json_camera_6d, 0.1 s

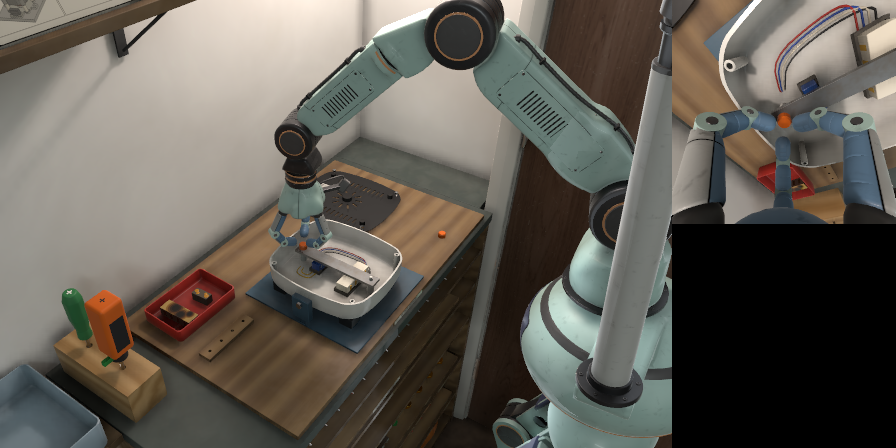R -67 37 1260, -1 79 61, -9 61 -79, 23, tips 0 -19 132, 16 10 132, -19 9 132. Base. Camera 892, 0 -79 -61
{"arm": {"position": [-0.067, 0.037, 1.260], "rotation": [0.996, 0.063, -0.065, -0.090, 0.611, -0.787], "gripper": 0.023, "thumb": [0.000, -0.019, 0.132], "index": [0.016, 0.010, 0.132], "middle": [-0.019, 0.009, 0.132]}, "base": [0.000, 0.000, 0.000]}

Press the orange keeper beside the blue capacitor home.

{"arm": {"position": [-0.067, 0.036, 1.259], "rotation": [0.996, 0.061, -0.067, -0.090, 0.610, -0.787], "gripper": 0.024, "thumb": [0.000, -0.020, 0.132], "index": [0.016, 0.010, 0.132], "middle": [-0.018, 0.009, 0.133]}, "base": [0.000, 0.000, 0.000]}
